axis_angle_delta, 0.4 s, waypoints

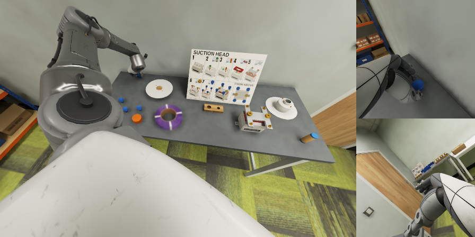R 378 -477 327, 94 30 -17, 31 -95 7, 104, tips 9 -10 133, 25 112 135, 7 113 135, -11 113 131. L 549 777 26, 37 11 -92, 29 -96 0, 22, tips 16 -33 134, 25 -72 135, 6 -70 135, -11 -43 68. Base. Head 38 57. Camera 109 44 620, 43 34 -84, 62 -79 0

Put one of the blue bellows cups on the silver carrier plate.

right position: 0.0 0.0 0.0; rotation: 0.48 -0.88 -0.01 0.1
left position: 0.0 0.0 1.7; rotation: 0.73 -0.68 -0.07 0.2; gripper: 0.5; thumb: 0.0 -1.0 -0.2; index: -0.1 0.6 -0.1; middle: 0.0 0.5 -0.2; ring: 0.0 -0.1 -0.5
base: 0.0 0.0 0.0
head: -0.1 0.0
